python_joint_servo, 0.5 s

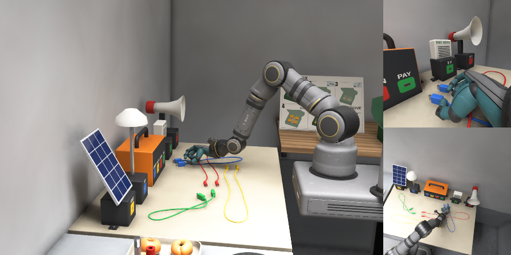R joints 39 53 6 105 162 44 -120, 569 -241 19, 74 28 -61, 45 -88 15, 10, tips 15 23 90, 14 55 91, 6 36 62. Torso joints 529. Base. Camera 338 1408 579, 12 -96 -25, -99 -13 1
arm.servo_j([0.679, 0.922, 0.112, 1.838, 2.835, 0.772, -2.095])
arm.gripper.move(0.010)
arm.move_thumb(0.015, 0.023, 0.090)
arm.move_index(0.014, 0.055, 0.091)
arm.move_middle(0.006, 0.036, 0.062)
torso.move(0.529)
base.move(0.000, 0.000, 0.000)

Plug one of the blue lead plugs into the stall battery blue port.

arm.servo_j([0.669, 0.965, 0.105, 1.812, 2.844, 0.790, -2.101])
arm.move_thumb(0.015, 0.022, 0.090)
